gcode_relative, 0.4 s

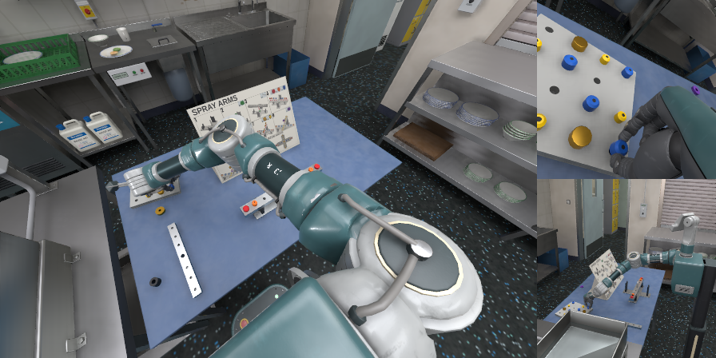R 671 54 42, 6 -2 -100, 92 -38 6, 6, tips 15 30 124, 16 59 125, 6 44 68, -9 40 60, -21 39 54. Base. Head -35 54. Camera 115 -43 650, 48 -33 -81, -57 -82 0

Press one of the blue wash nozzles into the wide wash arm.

G91 G1 X-18.1 Y-29.1 Z27.1 A0.0 B0.0 C0.0 S0.0
M100 (middle) 0.0 0.1 -1.4
M100 (ring) -0.5 0.4 -1.3
M100 (little) -0.2 0.6 -1.0
